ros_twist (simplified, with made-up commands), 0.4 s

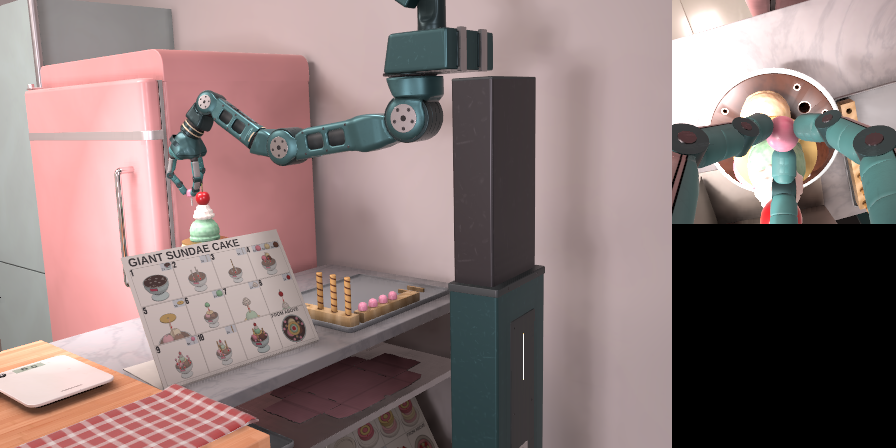R 739 99 361, 15 -12 -98, -74 -67 -3, 18, tips 0 -18 152, 15 8 152, -15 9 152. Base. Camera -756 1314 563, 62 -76 -16, -78 -63 -4

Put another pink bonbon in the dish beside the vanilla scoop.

twist: {linear: {x: 0.017, y: 0.143, z: -0.161}, angular: {x: -0.04, y: -0.02, z: 0.13}}
gripper: {position: 0.003}
thumb: {thumb_x: 0.000, thumb_y: 0.000, thumb_z: 0.000}
index: {index_x: 0.000, index_y: 0.000, index_z: 0.000}
middle: {middle_x: -0.002, middle_y: 0.000, middle_z: 0.000}
cmd_vel: {linear: {x: 0.000, y: 0.000}, angular: {z: 0.000}}
